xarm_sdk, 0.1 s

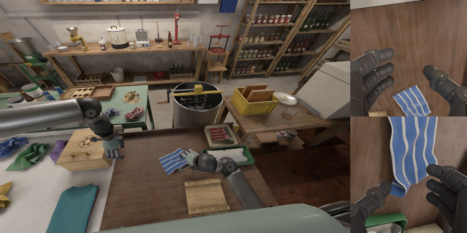R 414 -114 92, 45 21 -87, 78 39 49, 49, tips 0 -34 145, 23 33 147, 0 33 147, -23 33 146. L 466 257 186, 0 0 -100, 98 -18 0, 40, tips 0 30 145, 23 -28 147, 0 -28 147, -23 -28 147. Base. Camera 133 -9 778, 68 -8 -73, -11 -99 0
right.set_servo_cartesian([414.0, -114.4, 91.9, 150.3, 1.0, 116.2])
right.set_gripper_position(331)
right.move_thumb(0.0, -34.0, 145.1)
right.move_index(23.0, 32.7, 146.5)
right.move_middle(0.0, 32.7, 146.5)
right.move_ring(-23.0, 32.8, 146.4)
left.set_servo_cartesian([466.3, 257.0, 185.9, -179.8, 0.2, 79.8])
left.set_gripper_position(270)
left.move_thumb(0.0, 29.7, 145.1)
left.move_index(23.0, -28.0, 146.7)
left.move_middle(0.0, -28.0, 146.7)
left.move_ring(-23.0, -27.8, 146.7)
base.move(0.0, 0.0, 0.0)

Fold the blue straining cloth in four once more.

right.set_servo_cartesian([416.0, -106.6, 93.1, 152.3, 1.5, 120.8])
right.set_gripper_position(333)
right.move_thumb(0.0, -35.2, 145.2)
right.move_index(23.0, 33.4, 146.6)
right.move_middle(0.0, 32.5, 146.6)
right.move_ring(-23.0, 32.6, 146.5)
left.set_servo_cartesian([466.3, 258.2, 185.8, -179.7, 0.2, 79.8])
left.move_thumb(0.0, 29.9, 145.1)
left.move_index(23.0, -27.6, 146.6)
left.move_middle(0.0, -28.1, 146.6)
left.move_ring(-23.0, -27.9, 146.7)
base.move(0.2, -0.1, 0.0)
